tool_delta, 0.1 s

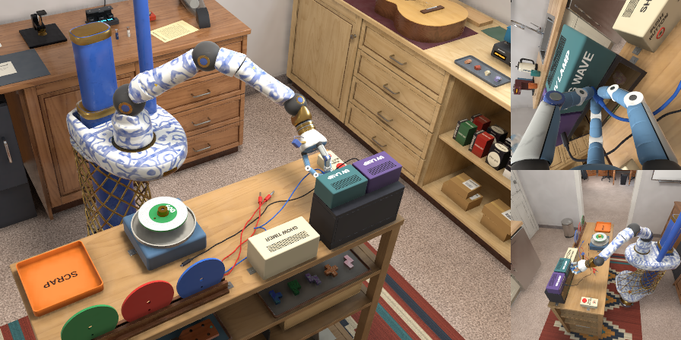R 282 1203 1420, 40 56 -73, -26 83 49, 7, tips 0 -12 144, 10 6 145, -10 6 145. Base. Camera 1385, 3 64 76, 100 -5 0

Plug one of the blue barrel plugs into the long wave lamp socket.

R500499501500500500514t499507497i467491475m536489470 B500500500
